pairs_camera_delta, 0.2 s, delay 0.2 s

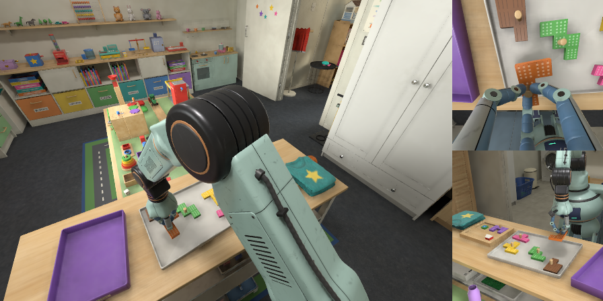R -205 252 690, -1 77 63, 100 2 -1, 9, tips 0 -11 146, 12 6 146, -12 6 146. Base. Camera 750, 0 -78 -63

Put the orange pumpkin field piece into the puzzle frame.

position x=+109 y=-35 z=+42 rotation rx=+0.0 ry=-15.1 rz=-12.4 grip=-9 thumb thumb_x=+0 thumb_y=+7 thumb_z=-3 index index_x=-11 index_y=-6 index_z=-6 middle middle_x=+11 middle_y=-6 middle_z=-6 | base forward=+0 left=+0 turn_left=+0.0
